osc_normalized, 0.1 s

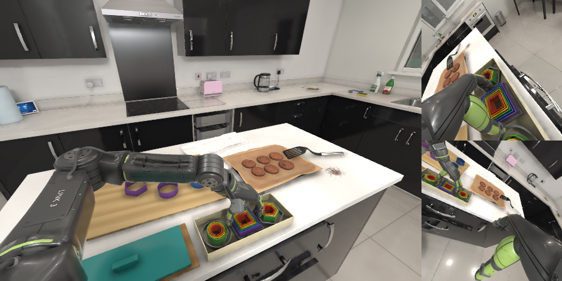R 449 -231 1197, 0 0 -100, 76 65 0, 96, tips 15 -12 123, 21 106 124, 4 106 125, -13 107 122, -28 104 102. L 472 154 986, 1 0 -100, -81 59 0, 82, tips 15 2 124, 24 -95 125, 6 -95 125, -10 -42 57, -22 -42 52. Base. Camera 101 47 1439, 76 46 -46, 52 -86 0

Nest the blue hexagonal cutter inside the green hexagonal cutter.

[0.000, 0.000, 0.000, 0.000, 0.000, 0.000, -1.00, 0.000, 0.000, 0.000, 0.000, 0.000, 0.000, 0.000, 0.000, 0.000, 0.000, 0.000, 0.000, 0.000, 0.000, 0.000, -0.001, 0.001, 0.019, 0.000, 0.000, 0.000, -0.75, 0.000, 0.000, 0.000, 0.000, 0.000, 0.000, 0.000, 0.000, 0.000, 0.000, 0.000, 0.000, 0.002, 0.007, 0.014, 0.000, 0.000, 0.000]
